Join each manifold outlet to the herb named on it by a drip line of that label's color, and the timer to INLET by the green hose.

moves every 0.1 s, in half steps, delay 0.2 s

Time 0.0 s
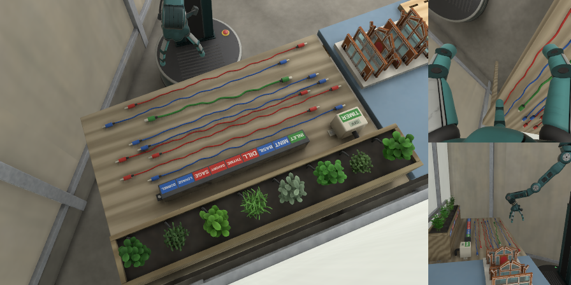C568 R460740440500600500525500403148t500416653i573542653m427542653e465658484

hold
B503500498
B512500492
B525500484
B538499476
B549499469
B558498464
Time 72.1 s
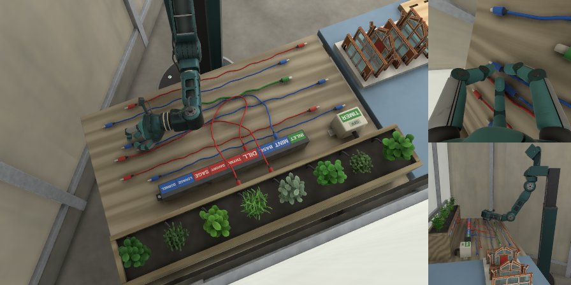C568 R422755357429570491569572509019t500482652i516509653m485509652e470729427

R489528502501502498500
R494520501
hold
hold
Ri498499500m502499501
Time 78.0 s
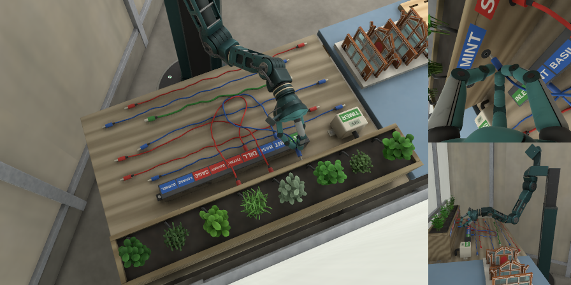C568 R556732342527569432475573564006t500482652i510506653m496502653e495729438

R503498487504480501500
R501498488502488501500
R503500490
R504500491
R506500489
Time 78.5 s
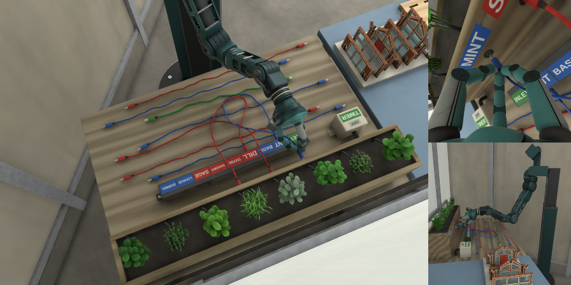C568 R557732340533570437467571562006t500482652i510506653m496502653e494728435

R507498485
R506500482
hold
R503502487498500499500
hold
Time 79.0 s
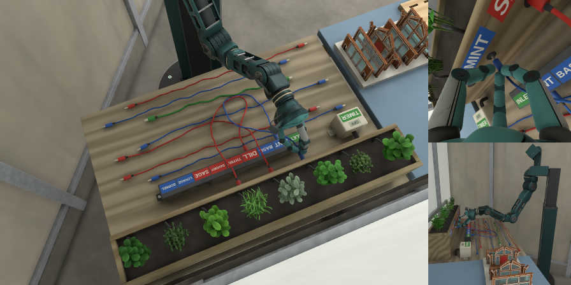C568 R558731338533571437467571563006t500482652i510506653m495503653e495727433

hold
R501504496
R496504505
R495504514
R494500518
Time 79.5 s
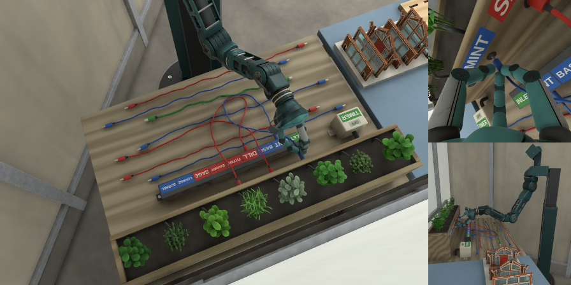C568 R558731338533571438467571563006t500482652i510506653m495503653e495727433

R493498515
R498500509
hold
hold
hold
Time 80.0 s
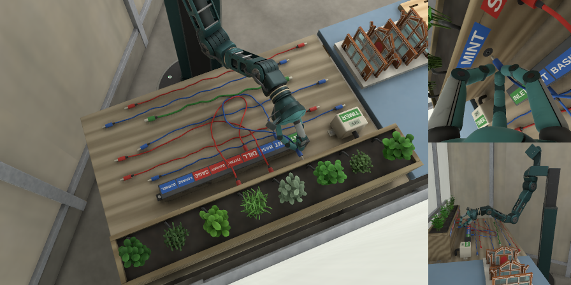C568 R557732341533570437467571562005t500482652i510506653m496502653e493729436

R505498494500502500500
R508496486
R509496482500502500500
R506500482
R504500488
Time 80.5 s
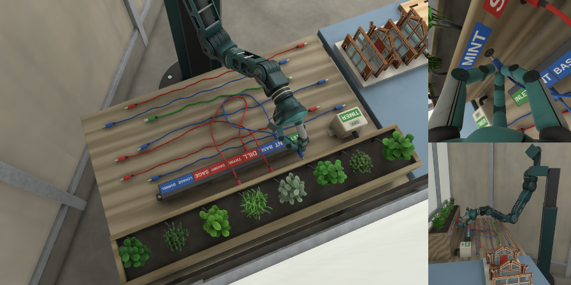C568 R558731340533570437468571562005t500482652i510506653m496502653e494728435

R503498490500502500500
R502502491
hold
hold
hold
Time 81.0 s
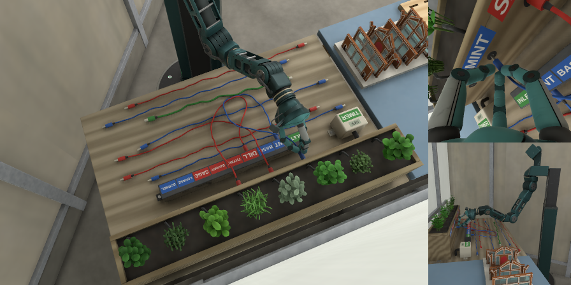C568 R558731339532571437468570563005t500482652i510506653m497502653e496726433

R500502497
R499502502
R498500503
R498494503m509495495
R499492502m508495494
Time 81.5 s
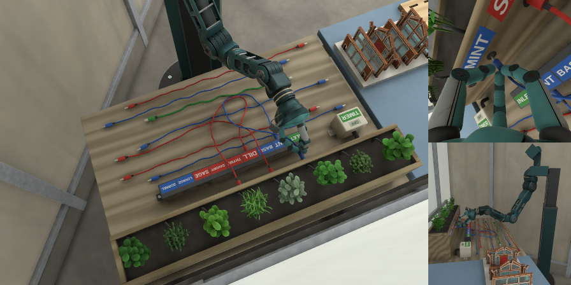C568 R558731339532571437468571563005t500482652i510506653m498501652e495727434

R503496500
R505500494
R506502492
R503500492m508496495
R502498494
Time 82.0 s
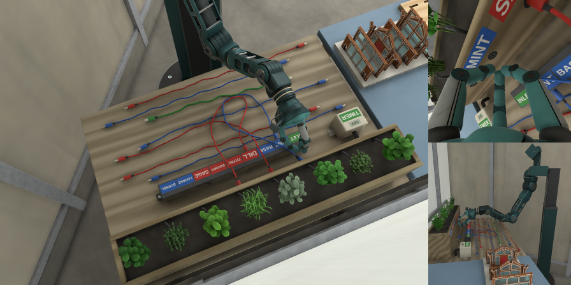C568 R558730338532571437468571563003t500482652i510506653m499500651e496727433

R502498491
R500500490
R500500493
hold
hold
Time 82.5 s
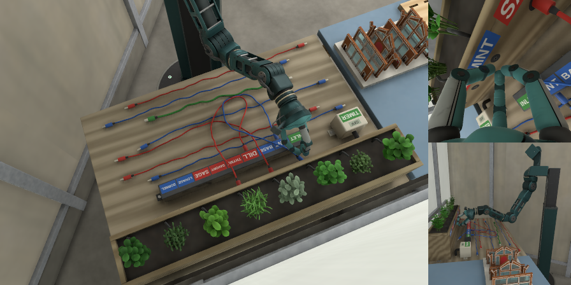C568 R559730336532571437468571563003t500482652i510506653m500500651e496725432

hold
hold
R502514504511500506500t500502500i503502499m493504500
R501526508523500510500t500500501i506503500m485509502
R504530511529500515500t500500501
R503530510529500515500t500499500i504502500
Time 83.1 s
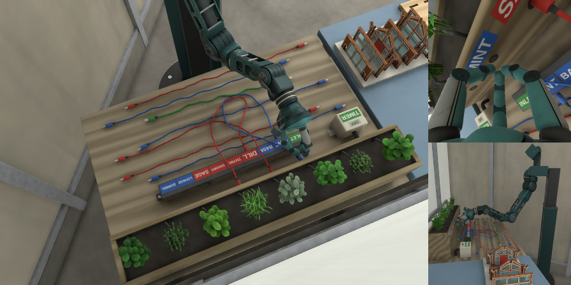C568 R559731336531572438468569565004t500483652i510506653m499501650e497725431

R504530511529500515500
R502532511529500515500m499501500
R503530512529500515500
R503528510527500513500
R502518507518500509500
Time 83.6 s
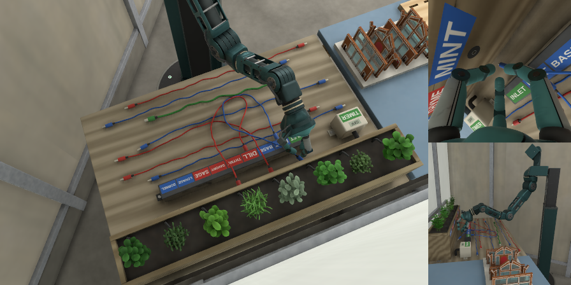C568 R560740340520589459460546580018t500483652i515509652m485509653e502719426

hold
hold
hold
hold
R499518492504498501500
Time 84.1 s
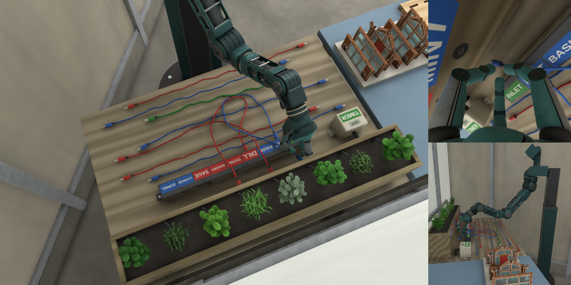C568 R560744342514595471458532585018t500483652i515509652m485509652e505715422

R498534486506498502500
R500536487504498501500
R500526493
R500516497
R500514500
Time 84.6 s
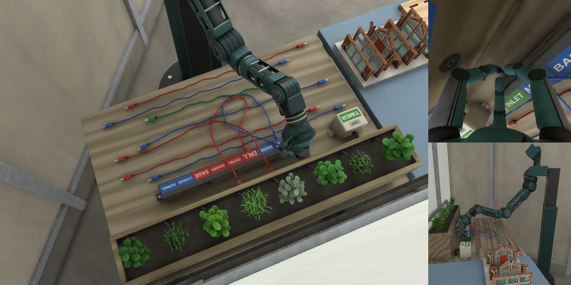C568 R560750339514596474456529585018t500483652i515509652m485509652e504713420

hold
hold
hold
Rm497502502
hold
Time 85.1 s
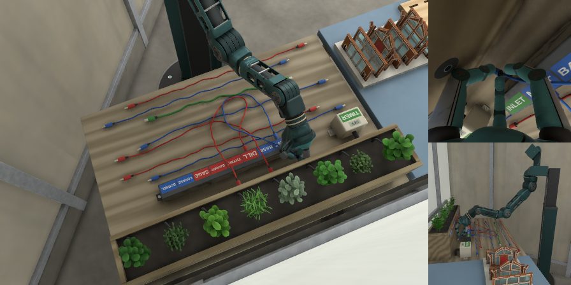C568 R560751339514595474457530585017t500483652i515509652m487507651e504713420

R499506502504504498500m496502502
R497508500508514493500
R498508499508516493500m496503502
hold
Rm498501500
R500504500m501500499
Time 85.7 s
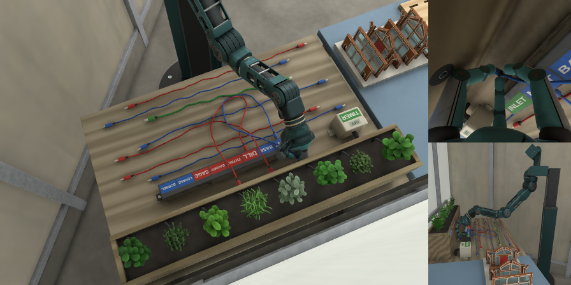C568 R560752339516596476464528589017t500484652i515509652m485509653e505712420

Ri499499501
Ri481489493m519489492
Rm521488490
Rm521488490
Rt500499500i488493493m522487486
